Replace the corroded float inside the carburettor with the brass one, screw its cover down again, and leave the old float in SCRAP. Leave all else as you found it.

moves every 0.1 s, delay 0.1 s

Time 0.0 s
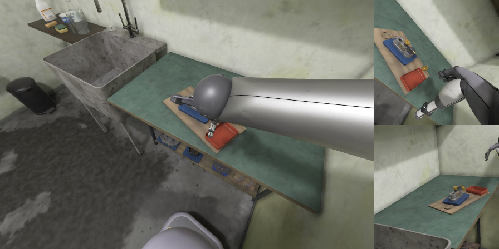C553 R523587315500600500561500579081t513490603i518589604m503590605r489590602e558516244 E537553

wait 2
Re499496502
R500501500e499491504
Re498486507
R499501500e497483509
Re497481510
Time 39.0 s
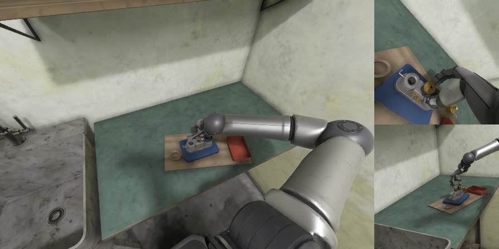C548 R514635353501600498496502600034t513516605i520563606m505563606r492534555e578562304 E470548

R497499500502583500500
R497499499502585500500e428486535
R497500498502585499500
R497500498501585499500
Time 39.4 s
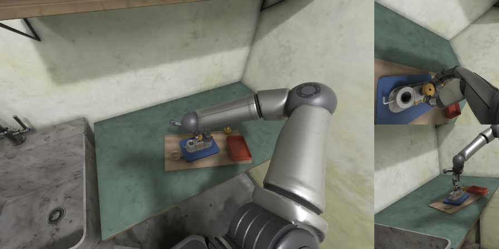C548 R515635354499600499573501568035t513516605i520563606m505563605r492534555e557554316 E470548

R497502497500579499500e457511517
R497503497500566500500
R498504497500548500500
R499502498500528500500
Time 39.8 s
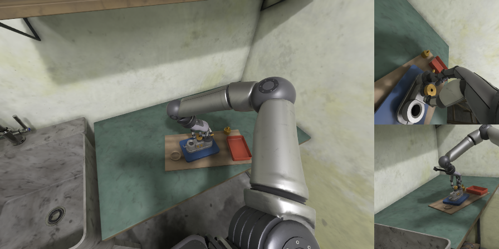C548 R514636353500600500600500495035t512516605i520563606m505563605r492534555e546557320 E470548

hold
hold
hold
hold
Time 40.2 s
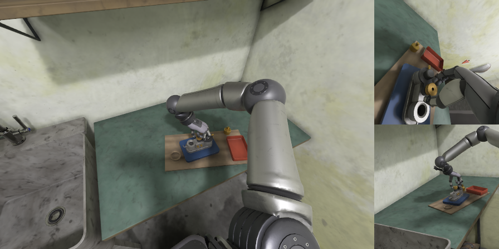C548 R514636353500600500598500478035t512516605i520563606m505563605r492534555e545558320 E470548

Rt500505500i500496500m500497500
Rt500506500i500494500m500490500
R500499499500499500500t500506500i500494500m500495500
R500499499500497500500t500501500i500494500m500495500
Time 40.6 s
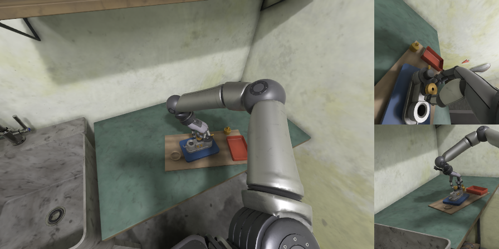C548 R514636353500600500598500478025t513520605i520558606m506557605r492534555e545558320 E470548

R500499499500492500500t500504499i500498500
R500499499500485500500t501510498i500497499m500496499r500500499e506500499
R500499499501471500500t501516495i499495498m499494497r500500497
R500499499501457500500t501518495i499494498m499493497
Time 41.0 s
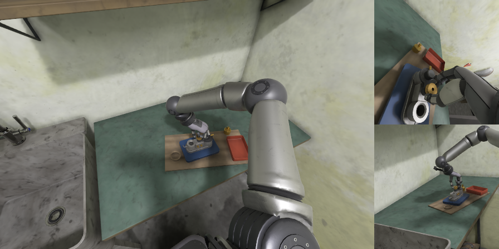C548 R514636353500600500600500491022t513521605i520555605m505556605r492534554e546557320 E470548

R500499499501441500500t501518495i499493498m500492497e527491490
R500499499500429500500r500500498
R501499499500421500500r500500498
R500498499500417499500r500500498e560503474
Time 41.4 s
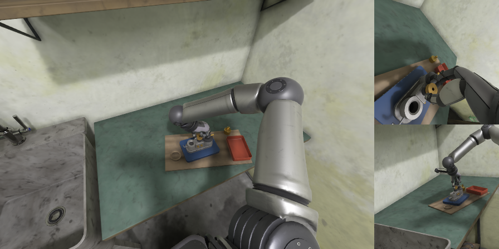C548 R514636354499600500584501554021t513521605i520554605m506555605r492534551e555554317 E470548

R500498498500416499500
R500498498501416499500t500518495r500500498
R500498498501421500500
R500499498501427500500
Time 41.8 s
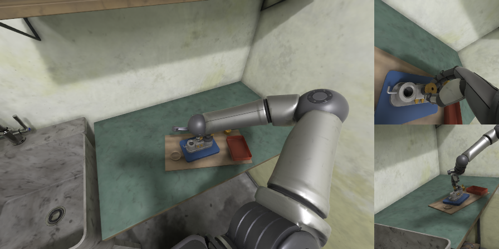C548 R515636353500600498515502599021t514521605i520555605m506554605r492534549e576559306 E470548

R499499498501432500500m499494498r500501498
R498499498502436501500e537568464
R498499498501437501500t497515495i499490497m499493497
R499499499501438501500
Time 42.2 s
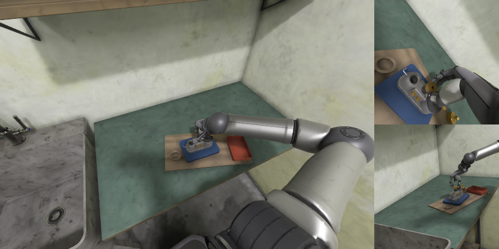C548 R514636353501600498448502585021t513524604i520557605m505556606r492535547e588577295 E470548

R500499499501438501500m500490496r499501500
R501499500501438501500
R501498500500438502500t502513496
R501498500500438501500e473463530
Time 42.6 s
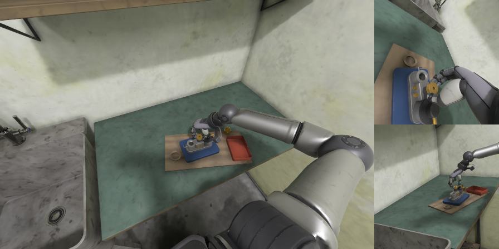C548 R514636353502600499407502537020t510524604i521556605m505557605r491536547e587574296 E470548

R500498500500437501500
R500498500500431502500
R499498500499424502500
R499498499499418502500t503512497m500488496
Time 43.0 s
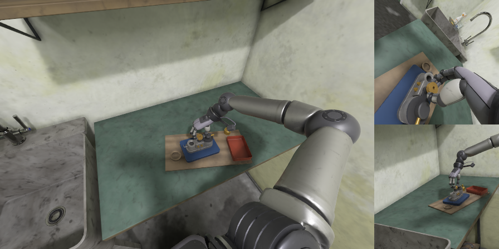C548 R515636353502600501405502469020t511525604i521557605m505558606r491536547e576565307 E470548

R498498499499416502500
R498498498499415501500
R499498498498415500500t504513497i497490498
R499498498499415500500
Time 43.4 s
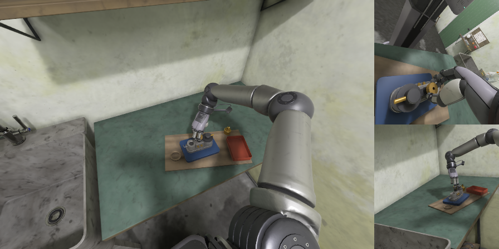C548 R514636353500600502462501407020t511523604i520555605m504556605r491536547e557563318 E470548

R499498498498418499500t505515496i498492498
R500498499499430499500
R500497499499446499500t503514496i499494498m501493497
R500497499499466499500t502516495i499493498
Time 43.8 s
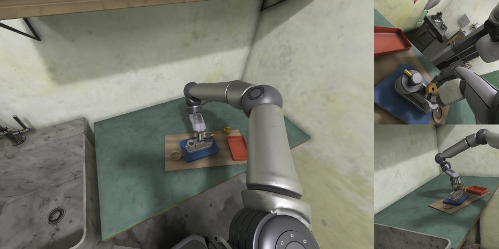C548 R514636353500600500538500407021t513521605i519555605m505555605r491536547e544561321 E470548

Rt501515496i499494498
R500497499500493500500t501516495i499493498
Rt501517495m500492497
hold
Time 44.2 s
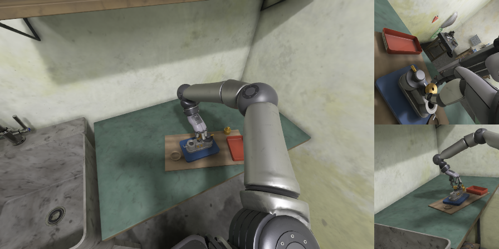C548 R514636353500600500552500414021t513522605i519555605m506555605r491536547e542561321 E470548

hold
hold
R500499498
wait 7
R500498499t501515496i500493498
R500497499500501500500t500507499i500497500m500496499
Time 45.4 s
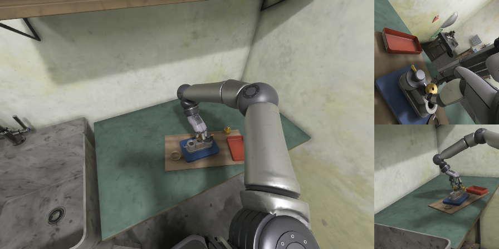C548 R514636353500600500552500414021t513522605i519555605m506555605r491536547e542561321 E470548

R500497499500506500500t500499500i500501500m500501500
R500497499500512500500t500498500i499502500m500502500
R500496499500526500500t500497500i499503500m500503500
R500495499500540500500t501497500i499504500m500504500
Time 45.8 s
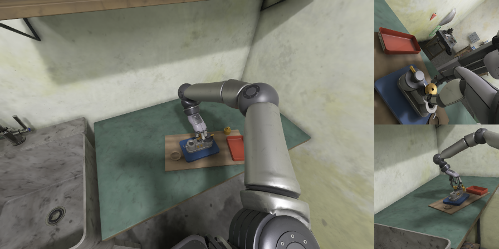C548 R514635353500600500543500410026t512519605i519557606m506558606r491536547e543561321 E470548

R500495499500557500500t500496500i500505500m500505500r500499503
R500495499500569500500i501504500r501498505
R500496499500578500500t500499500r501498505
R500497499500582500500r500499505
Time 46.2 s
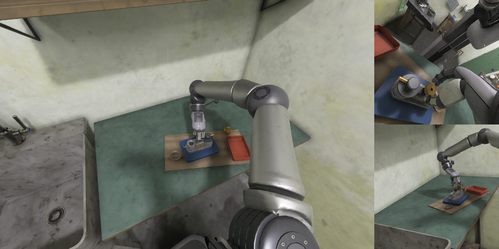C548 R514634353500600501480501402034t512516605i520562606m506563606r492534552e552561319 E470548

R500498499499584500500e565503471
R500498499499584501500
R500499498499584501500r500500501
R499499498500582501500
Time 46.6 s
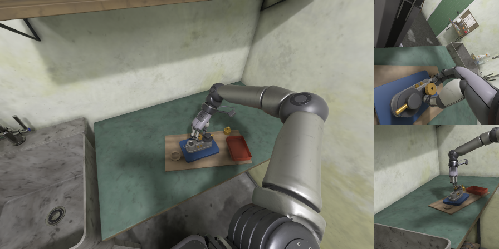C548 R515634353502600501412502452034t512516605i520563606m506563606r491534555e571562310 E470548

R497499498500573502500
R496498499500561502500
R496499499500552503500m499498499e530531470
R495499499500548502500e526555473
